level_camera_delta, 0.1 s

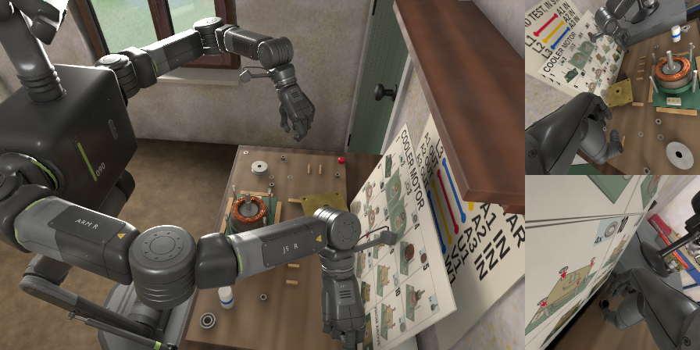R 143 700 268, 0 100 -1, 12 -1 -99, 27, tips 15 26 124, 24 68 125, 6 68 125, -10 40 66, -22 39 59. L 63 579 734, 0 100 0, -53 0 85, 11, tips 17 -28 106, 17 -65 108, 6 -43 74, -10 -40 66, -21 -39 59. Base. Camera 744, -2 70 71, 100 3 0

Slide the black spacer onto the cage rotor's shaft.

R500516500500500500501t500500500i500500500m500500500r500500500l500500500 L500500500500500500501t500500500i500500500m500500499r500500500l500500500
